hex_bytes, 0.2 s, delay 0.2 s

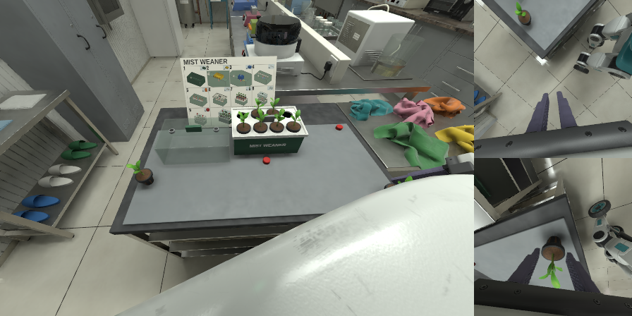R 520 462 237, -44 87 23, -45 0 -89, 63. L -425 238 8, 0 100 0, 83 1 -56, 20. Base. Head -23 52. Camera 529, 0 78 62, 100 0 0

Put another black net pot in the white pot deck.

8047FE8058008008008B2800800800800800800D89800800800800800
